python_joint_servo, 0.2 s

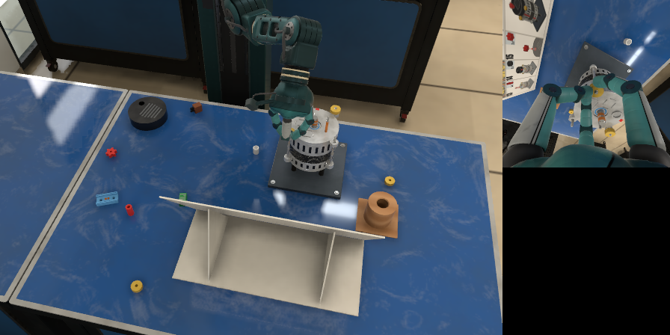R joints -43 25 93 -28 -86 -141, 471 291 175, 2 1 -100, -100 4 -2, 7, tips 0 3 141, 18 10 150, -10 6 150. Torso joints 776. Base. Camera 1213 389 981, -61 -16 -78, -24 97 -1
arm.servo_j([-0.756, 0.435, 1.619, -0.490, -1.500, -2.454])
arm.gripper.move(0.007)
arm.move_thumb(0.000, 0.003, 0.141)
arm.move_index(0.018, 0.010, 0.150)
arm.move_middle(-0.010, 0.006, 0.150)
torso.move(0.776)
base.move(0.000, 0.000, 0.000)

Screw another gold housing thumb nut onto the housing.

arm.servo_j([-0.777, 0.416, 1.657, -0.494, -1.548, -2.449])
arm.gripper.move(0.000)
arm.move_thumb(0.000, 0.005, 0.139)
arm.move_index(0.008, 0.004, 0.144)
arm.move_middle(0.000, 0.000, 0.143)
base.move(0.000, 0.000, 0.001)
